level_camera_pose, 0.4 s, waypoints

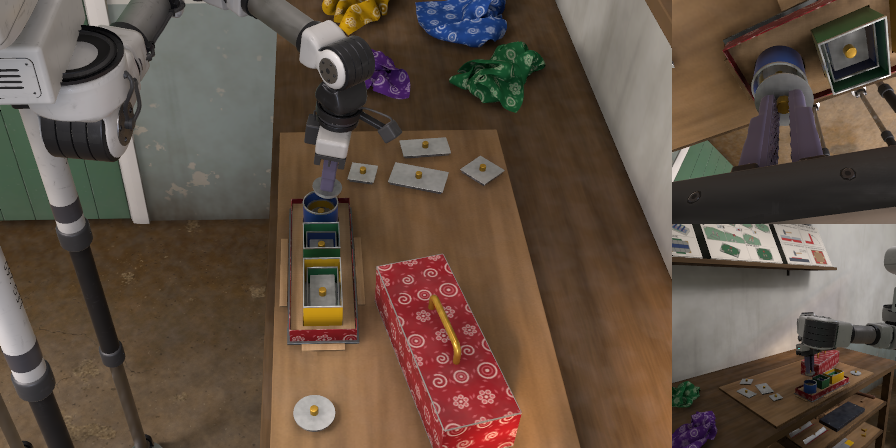R -10 908 1052, -12 99 2, -14 0 -99, 10. Base. Camera 1037, 0 69 72, 100 0 0
R498727513488599502486500401010 B500500500

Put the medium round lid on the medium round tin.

R495737515487599502486500401000
